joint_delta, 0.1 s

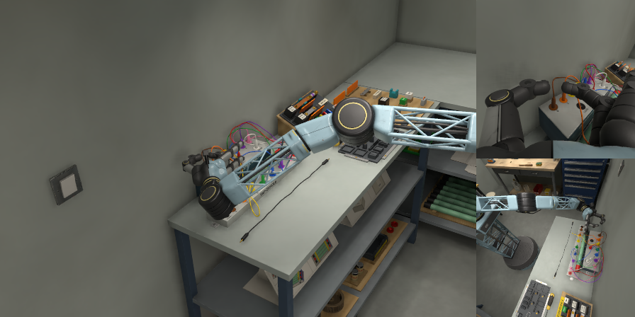R joints -5 86 46 51 37 -93 29, 1055 137 195, 66 -75 0, -75 -66 0, 19, tips 0 -22 158, 30 125 157, 0 20 160, -30 123 158. Torso joints 606. Base. Camera 131 1331 1099, 47 -71 -52, -86 -51 -7

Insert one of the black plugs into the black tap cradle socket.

R531465510565524494469499t500500500i500500500m500500500r500502498 B500500500
